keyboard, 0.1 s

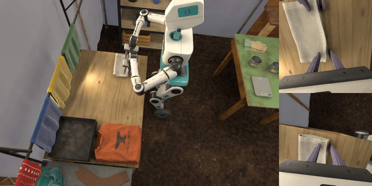R -26 1480 1146, -18 98 2, 98 18 -7, 44. L -32 1480 964, -18 98 1, 98 18 -7, 43. Base. Camera 2304, 5 89 45, 100 -6 0

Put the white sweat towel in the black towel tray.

R> f1 L> f2
